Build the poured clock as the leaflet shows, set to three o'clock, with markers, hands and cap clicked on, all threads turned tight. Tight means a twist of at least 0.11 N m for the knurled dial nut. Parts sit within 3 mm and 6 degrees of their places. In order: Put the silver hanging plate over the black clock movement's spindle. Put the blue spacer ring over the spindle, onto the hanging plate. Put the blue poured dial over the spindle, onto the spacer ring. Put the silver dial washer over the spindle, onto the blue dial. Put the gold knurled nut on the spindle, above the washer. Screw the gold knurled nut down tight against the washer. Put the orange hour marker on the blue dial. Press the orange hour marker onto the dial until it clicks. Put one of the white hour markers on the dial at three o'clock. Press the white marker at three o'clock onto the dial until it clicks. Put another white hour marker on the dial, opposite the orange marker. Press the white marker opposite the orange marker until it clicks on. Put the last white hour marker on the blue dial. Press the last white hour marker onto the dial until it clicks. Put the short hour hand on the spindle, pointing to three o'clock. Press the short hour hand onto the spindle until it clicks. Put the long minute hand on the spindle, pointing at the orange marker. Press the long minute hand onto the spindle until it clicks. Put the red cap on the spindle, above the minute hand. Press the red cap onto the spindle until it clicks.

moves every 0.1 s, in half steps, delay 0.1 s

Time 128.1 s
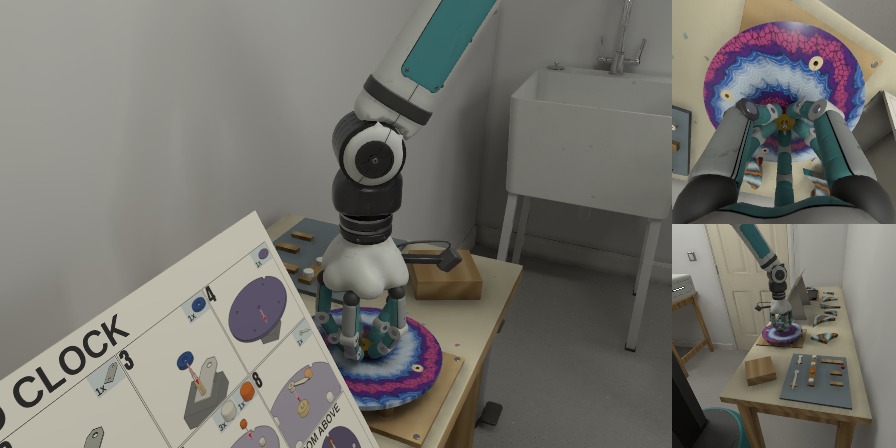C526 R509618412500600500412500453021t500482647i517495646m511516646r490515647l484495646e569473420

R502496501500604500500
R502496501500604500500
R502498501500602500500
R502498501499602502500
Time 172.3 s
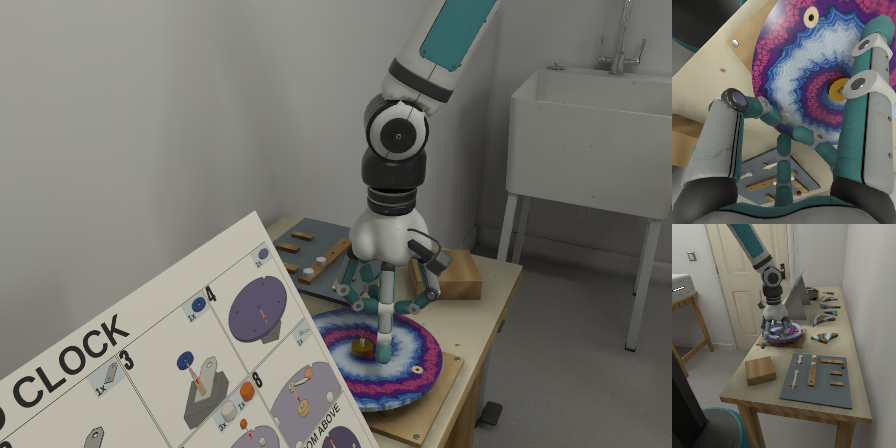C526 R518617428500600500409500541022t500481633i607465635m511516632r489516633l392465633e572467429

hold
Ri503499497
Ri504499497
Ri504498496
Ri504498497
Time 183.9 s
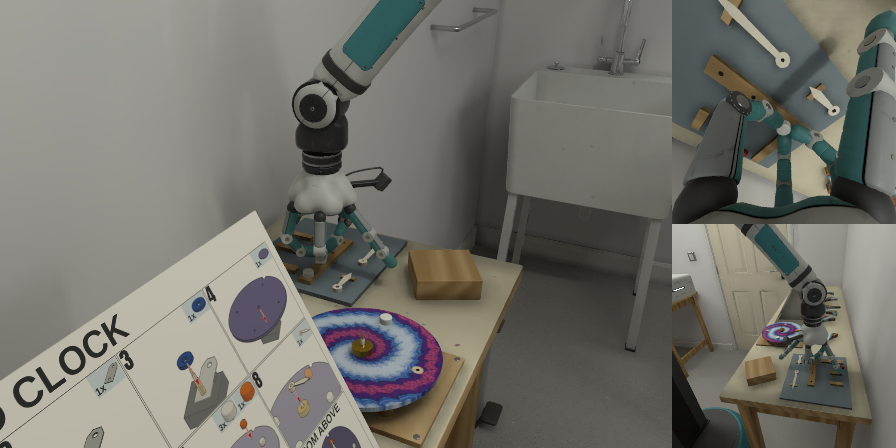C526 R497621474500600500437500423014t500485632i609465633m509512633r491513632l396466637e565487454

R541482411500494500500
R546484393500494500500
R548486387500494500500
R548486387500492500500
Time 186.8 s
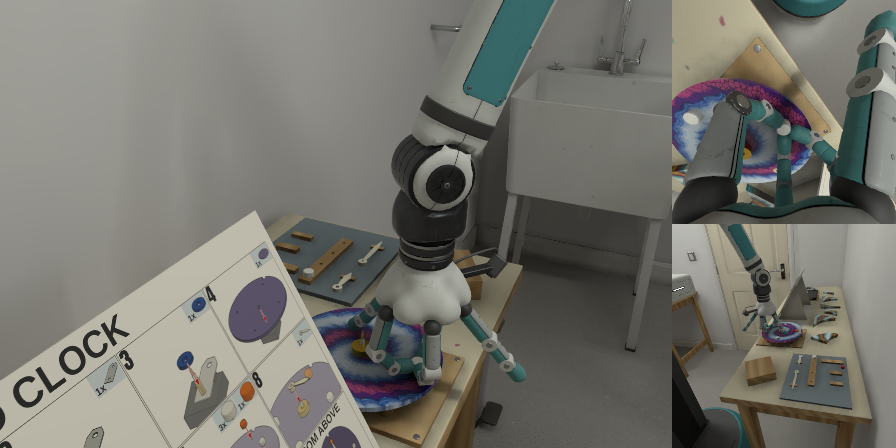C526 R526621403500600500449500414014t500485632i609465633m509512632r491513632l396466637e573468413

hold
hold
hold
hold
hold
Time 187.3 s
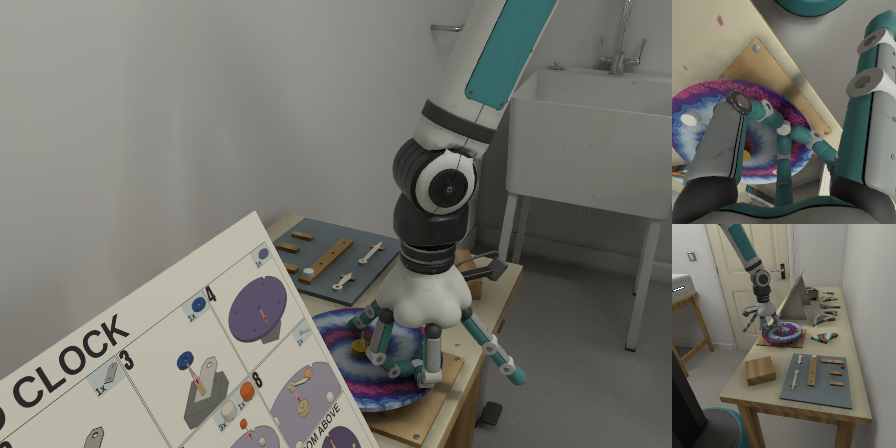C526 R526622403500600501449501414014t500485632i609465633m509512632r491513632l395466636e573469413

Rt500501500l500500501
Rt500501500m500499500l499500500
Rt500499500m500501500r500501500
Rm501501500r499501500l502501502
Rt500498500m501502500r499502500l502501501
Rt500498500r499502500l502501502
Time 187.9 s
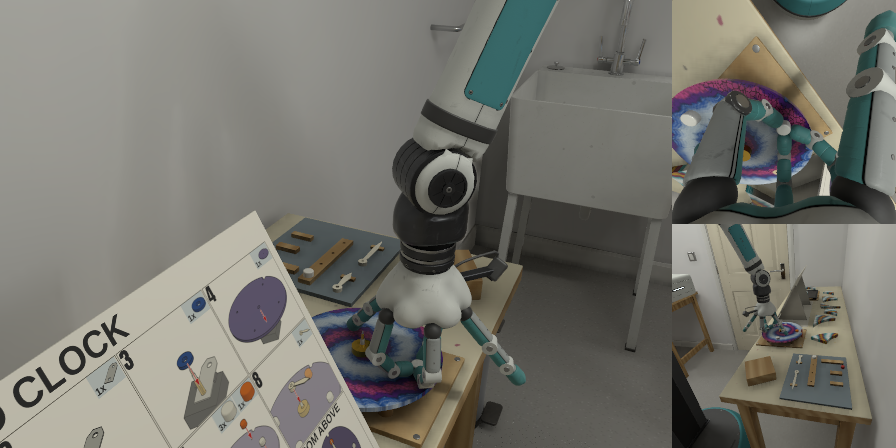C526 R526622403500600501449501414016t500484632i609465633m509512632r491513632l394465635e573469413

Rt500497500m502502500r499502500l503501502
Rr499501500l501500501
Rl503501502
hold
R503490502l502501501
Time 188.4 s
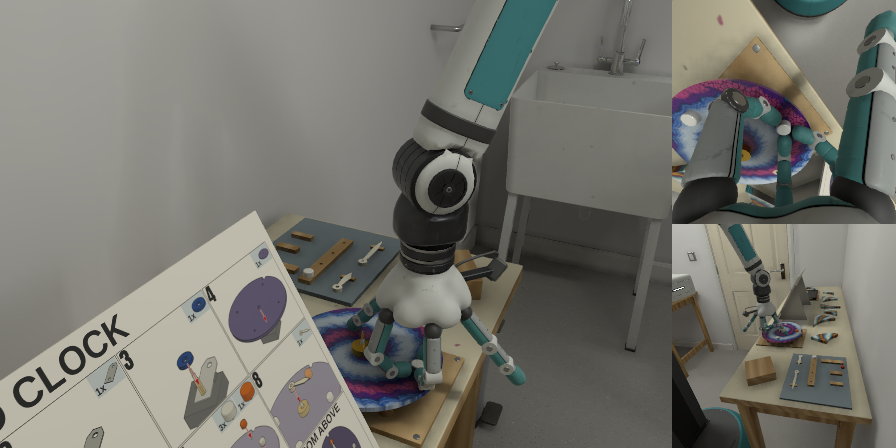C526 R526622403500600501449501414021t500481632i609465633m511515632r489515632l394465636e573469413

R504470501l502501502
R503466500m500501500l502500501
R503480500i502499498l496499497
Ri503499497l493498494
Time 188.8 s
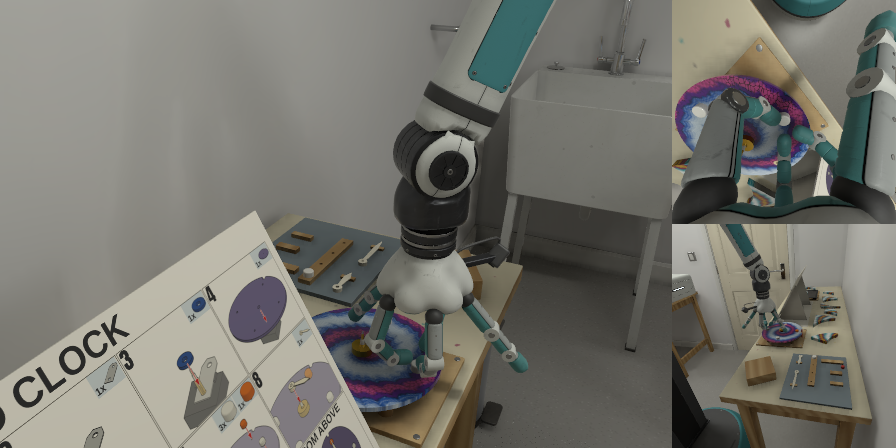C526 R526617403500600500449500414021t500481632i609465633m511515632r489515632l397466637e575466414

Ri503499497l492498493
Ri503499497l494498495
Ri504499496
hold
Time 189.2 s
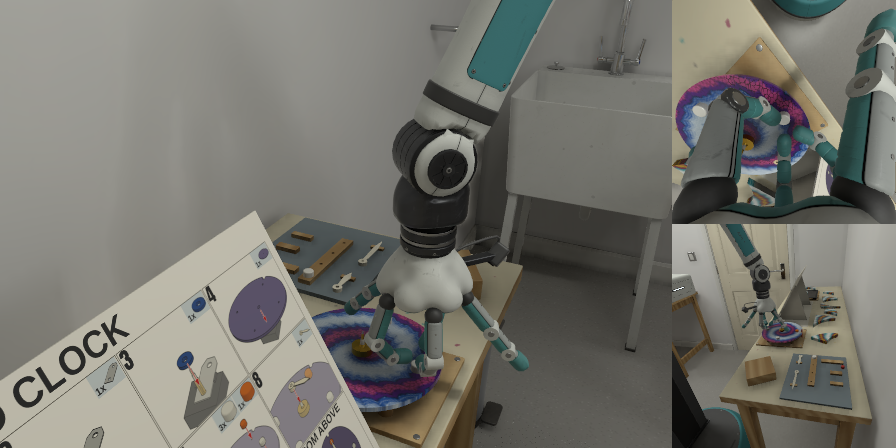C526 R526617403500600500449500414022t500481632i610464632m511515632r489515632l388463630e575466414

hold
Ri503499497
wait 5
Rt500503500m498497500r501498500
R502500501t500505500m497496500r502496500
hold
Rt500505500m497496500r503496500
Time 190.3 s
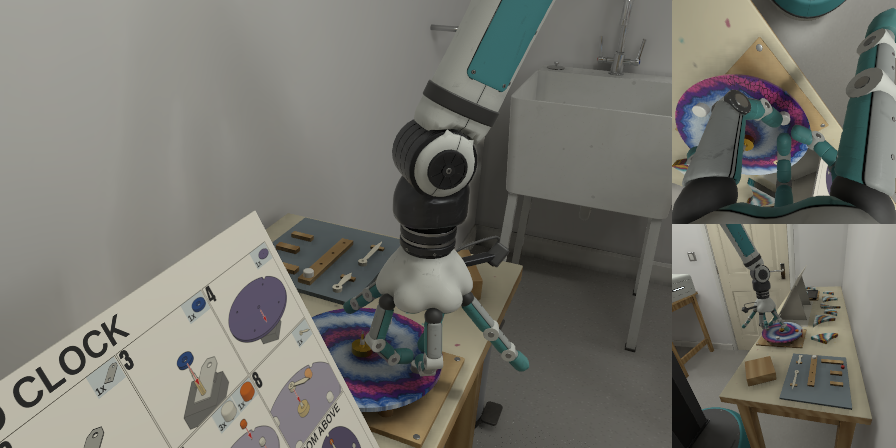C526 R526617403500600500449500414016t500484632i610464632m509513633r490513632l387463629e575466414

Rt500505500m497496500r503496500
Rt500505500m497496500
Rt500505500m497496500r503496500
Rt500505500m497496500r503496500
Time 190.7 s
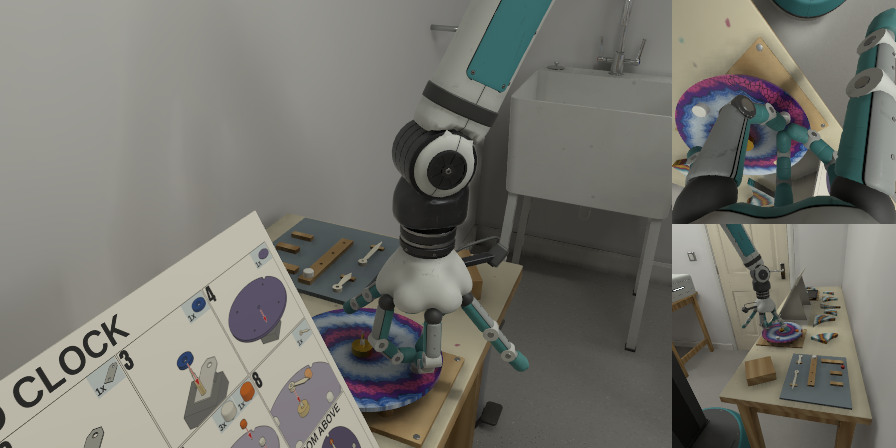C526 R526617403500600500449500414006t500490632i610464632m507509633r493509633l387463629e575466414

Rt500505500m496495501r504496500
Rm495495501r505495501
Rt500502498m497497496r503498497
R503500500t500504497i500500499m496496496r504497496l502501502
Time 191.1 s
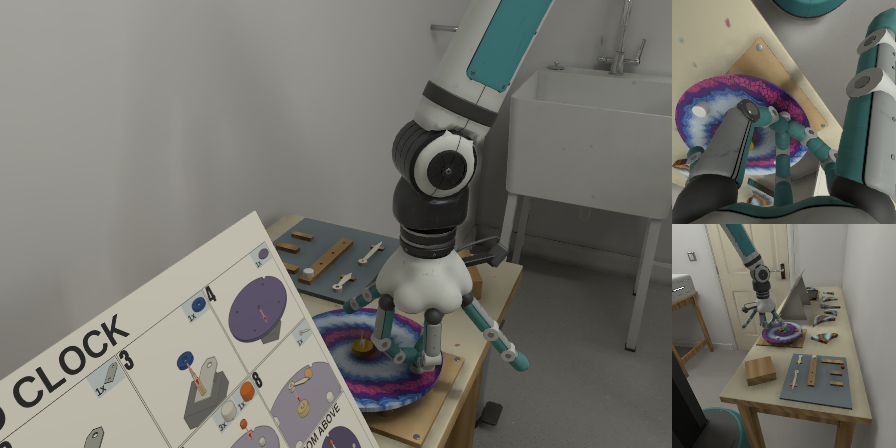C526 R526617403500600500449500414000t500494634i610464632m506506636r494506636l387463629e575466414

R503504500i499500501l504501503
R502510501i498500501l505501504
R502514501i499500501l504501503
R502516501l506502504
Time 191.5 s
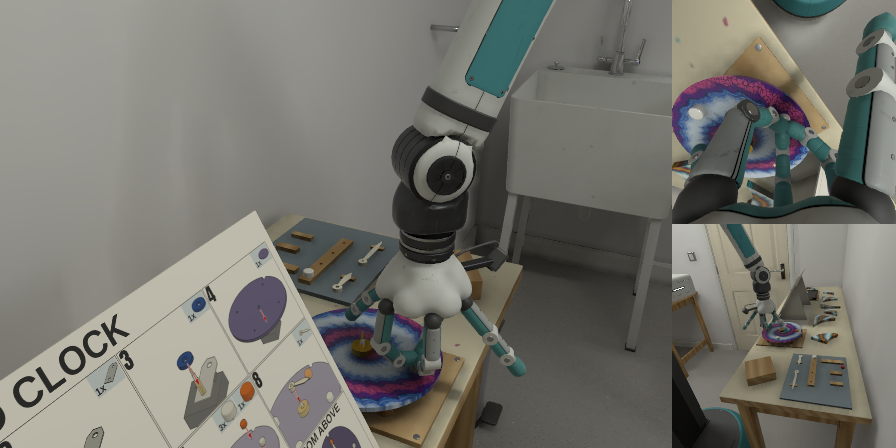C526 R526619403500600500449500414000t500494633i607465634m506505635r494506634l392465633e574467414

R503520502i497501502l506502504
R503524502t500505497i499500500m494496498r505497497l504502503
R503526502t500510493i499500501m491492494r508493493l503501502
Rt500514489i495502504m489489490r510490490l504501503
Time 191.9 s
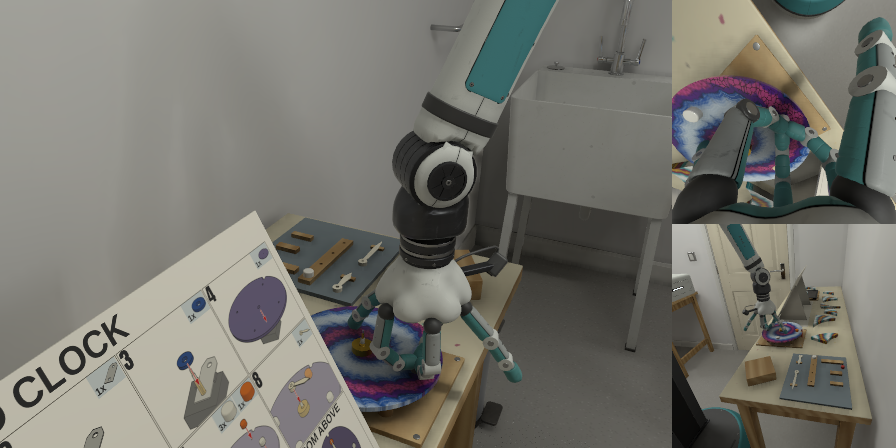C526 R525620402500600500449500414000t500495632i605466635m506504632r494505632l397467637e573468413

R504520505l505502504
R504512505l506502504
R504504505i496501503l507502504
R505498504i496501502l507502504
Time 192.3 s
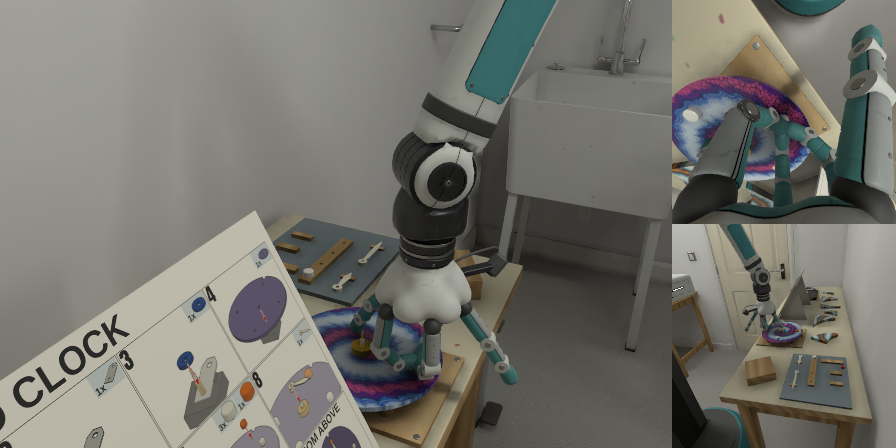C526 R525620402500600500449500414000t500495632i601467639m506504632r494504632l402468641e573468413

R505496504500500500500i497501502l507502504
R503496502i499500500
Ri497501501
hold
Ri496502502r510490489
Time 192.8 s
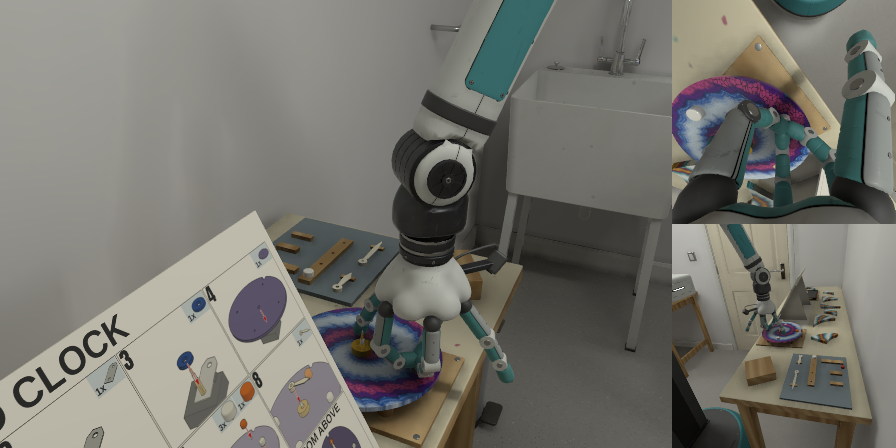C526 R525619403500600500449500414000t500495633i596469642m506504633r494504633l408470644e574467413

Rt500511490i499500501m491491491r508492491l500501500
Rt500501495i508498495m497499495r503500495l495499497
Rt500489499i515495490m503508498r497508498l485495490
Rt500485501i517495488m506512500r494512500l487496492
Rt500487502i512496490m505511501l488496491
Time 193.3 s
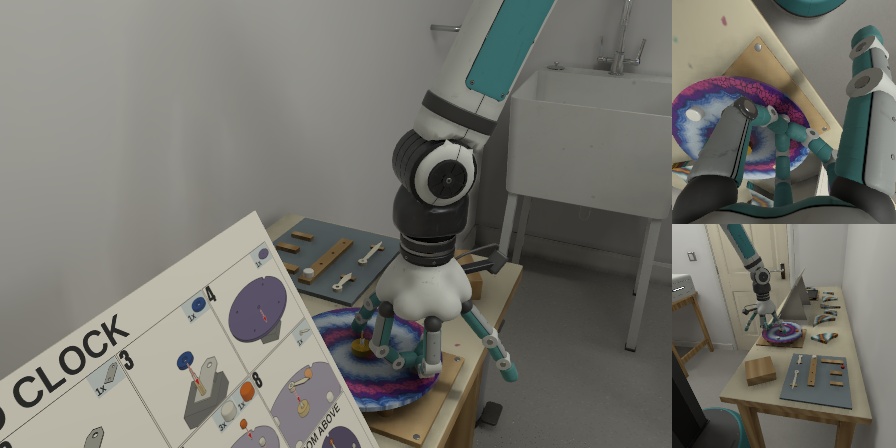C526 R526619403500600500449500414005t500490631i604466637m507507631r493508631l400468639e574467413

Rl490497492
Ri503499497
Ri502499498m500501500r500501500
R502496501r500499500l498499498
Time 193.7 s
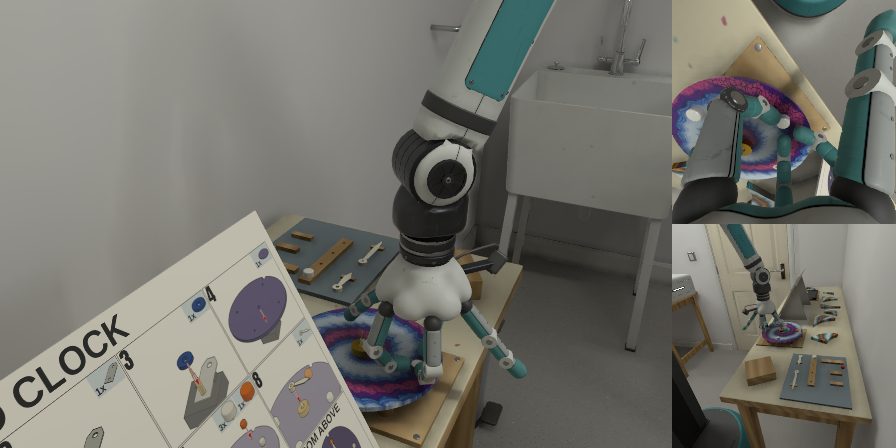C526 R526619403500600500449500414024t500480633i610465632m512516633r488516633l388464630e574467413

R502492501i504499496
R503488500m500499500r500499500
R504486501t500501500
R504488501
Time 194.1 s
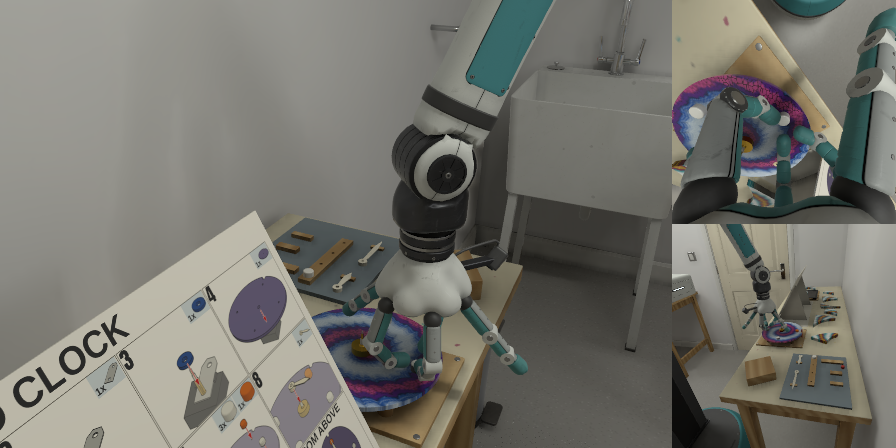C526 R526618403500600500449500414023t500480632i610464632m511516633r488516633l387463629e575467414

R502494501
hold
hold
hold
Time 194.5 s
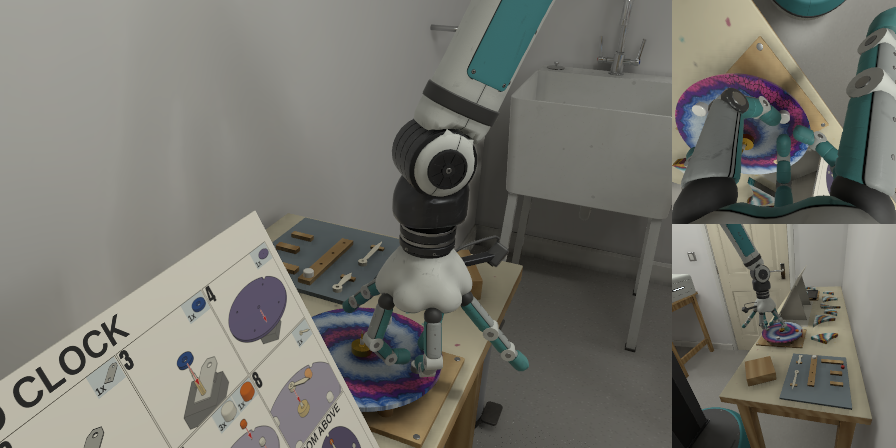C526 R525617403500600500449500414023t500481632i610464632m511516633r488516633l387463629e575466414

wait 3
R504476501r501500500
R502454504500504500500
R493448520500524500500
R483460537500544500500
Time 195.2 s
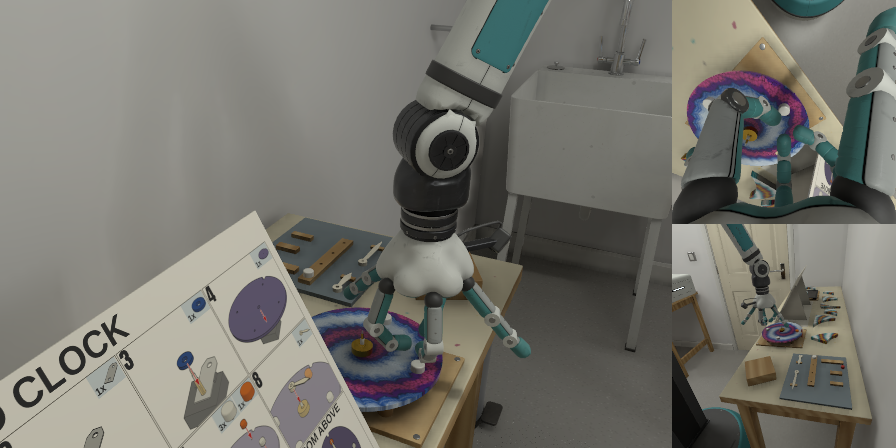C526 R525611403500600500446500416022t500481632i610464631m511516633r489516633l387463629e578462414

R474482553500562500500
R469502562500572500500
R468512564500576500500
R468512564502576501500
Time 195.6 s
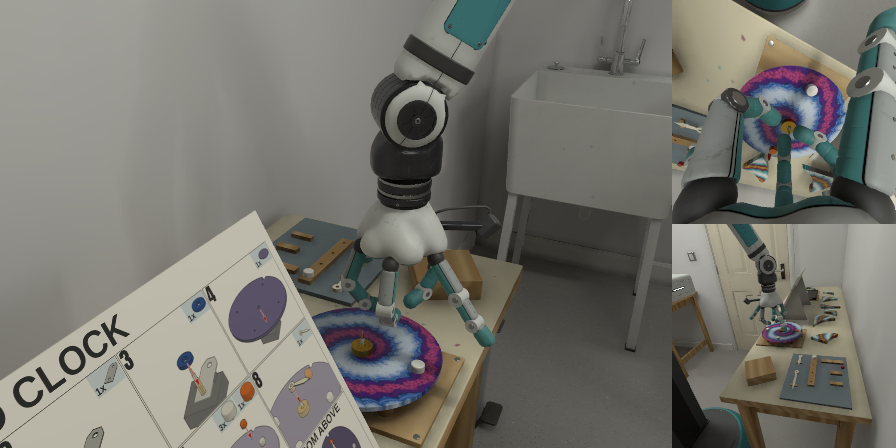C526 R519608415500600500413500451022t500481632i610464631m511515633r489516633l387463629e578461421

R471512563502576501500
R471510563500576500500
R471512563500576500500
R468512564500576503500
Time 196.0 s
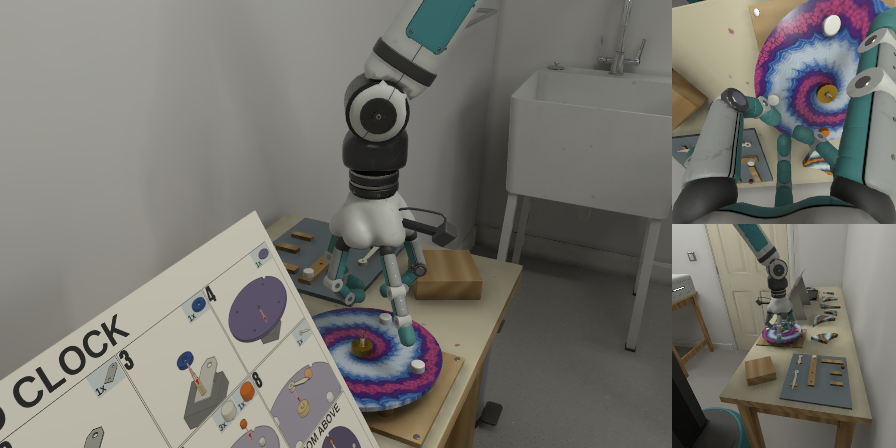C526 R512611429501600500400501507022t500481632i610464631m511515633r489516633l387463629e573466428

R468512564502574501500
R469510562500574500500
R469510562502576501500
R470512565502576501500
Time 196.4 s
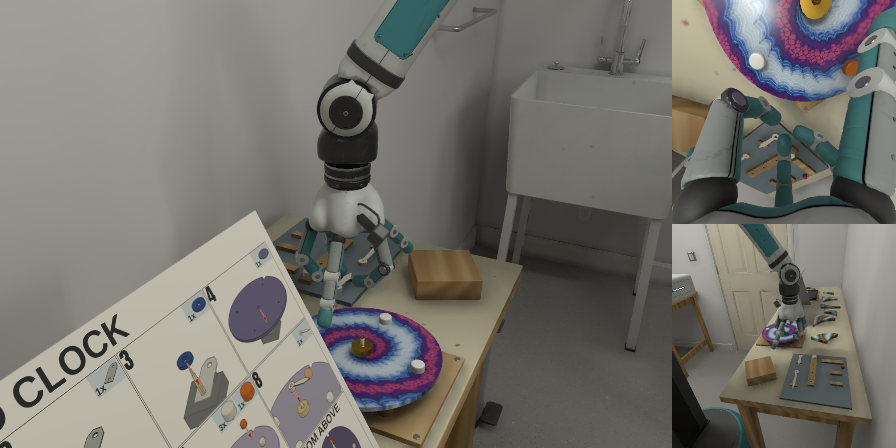C526 R504614443501600500420501560022t500481632i610464631m511515633r489516633l387463629e569472436

R470512565502576501500
R469512562500576503500
R472510559499572502500
R474510555500566500500
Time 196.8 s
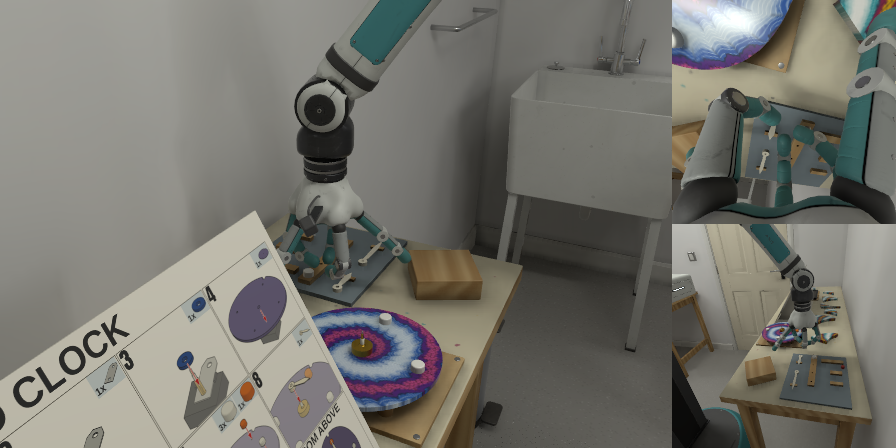C526 R497618457500600500466500594022t500481632i610464631m511515633r489516633l387463629e566479443

R477510548502556501500
R483512537502546501500
R489516525500532500500
R495518516500518500500
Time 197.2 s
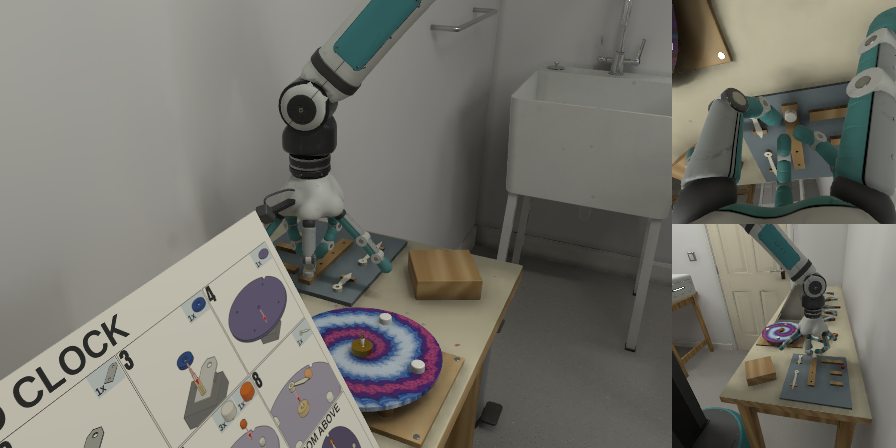C526 R492621466500600500506500600022t500481632i610464631m511515633r489516633l387463629e564486448

R500510507502508501500
R502502501
hold
hold
